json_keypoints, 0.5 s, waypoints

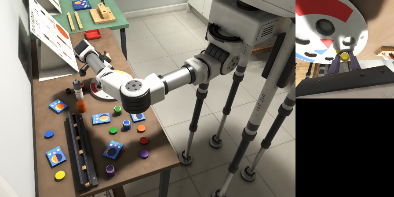R 513 -389 797, -52 -9 -85, 17 -99 0, 29. Base. Camera 870 481 1534, -39 -60 -70, -84 54 1
{"arm": {"points": [576.0, -377.7, 898.9, 509.1, -364.9, 797.1, 517.4, -412.9, 797.3]}, "base": [0.0, 0.0, 0.000]}

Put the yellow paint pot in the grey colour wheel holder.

{"arm": {"points": [559.0, -380.2, 925.1, 506.9, -369.6, 815.8, 513.6, -408.7, 815.9]}, "base": [-0.4, 0.0, 0.000]}
